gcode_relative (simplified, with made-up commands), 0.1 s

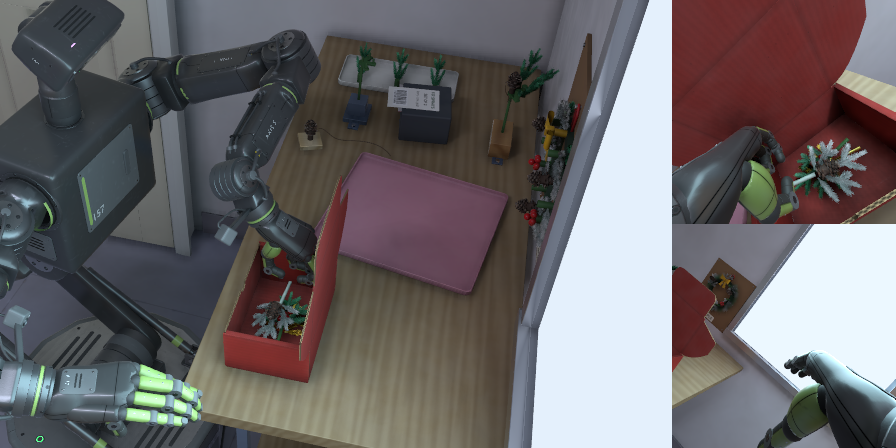R 497 -455 1104, 49 27 -83, 73 39 56, 96, tips 15 -12 123, 21 106 124, 4 106 125, -13 107 122, -28 104 102. L 470 -9 898, -1 1 -100, -99 -17 0, 10, tips 18 -29 107, 20 -65 108, 6 -43 72, -10 -41 60, -22 -39 55. Base. Camera 913 -946 2051, -26 67 -70, 91 41 5

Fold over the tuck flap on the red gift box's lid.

T1 G91 G1 X2.3 Y-9.8 Z7.9 A-0.9 B2.1 C-2.6 S96.0
T2 G91 G1 X-5.8 Y1.3 Z15.8 A0.0 B0.0 C0.0 S11.0
T2 M100 (thumb) -1.0 -0.1 -0.2
T2 M100 (ring) 0.0 0.9 1.1
